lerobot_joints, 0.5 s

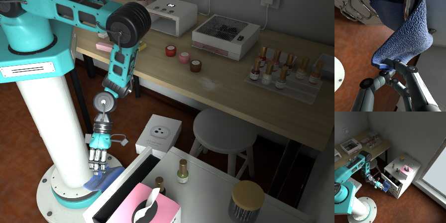R joints 32 91 116 49 -27 94, 186 -355 608, -24 -65 -72, -13 -72 69, 0, tips 0 1 119, 19 -3 120, 0 15 126, -19 -9 117. Camera 325 -959 1389, 12 73 -68, 98 -18 -2
{"j1.pos": 32.1, "j2.pos": 90.6, "j3.pos": 116.0, "j4.pos": 49.4, "j5.pos": -26.5, "j6.pos": 94.0, "grip.pos": 0, "thumb_x.pos": 0.0, "thumb_y.pos": 0.9, "thumb_z.pos": 118.8, "index_x.pos": 19.3, "index_y.pos": -3.2, "index_z.pos": 120.3, "middle_x.pos": 0.0, "middle_y.pos": 14.7, "middle_z.pos": 126.4, "ring_x.pos": -19.3, "ring_y.pos": -8.6, "ring_z.pos": 117.2}

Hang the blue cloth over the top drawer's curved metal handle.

{"j1.pos": 32.3, "j2.pos": 91.1, "j3.pos": 115.3, "j4.pos": 49.2, "j5.pos": -26.6, "j6.pos": 93.6, "grip.pos": 0, "thumb_x.pos": 0.0, "thumb_y.pos": 6.9, "thumb_z.pos": 113.8, "index_x.pos": 19.3, "index_y.pos": -1.2, "index_z.pos": 120.3, "middle_x.pos": 0.0, "middle_y.pos": -1.3, "middle_z.pos": 119.4, "ring_x.pos": -19.3, "ring_y.pos": 0.4, "ring_z.pos": 120.2}
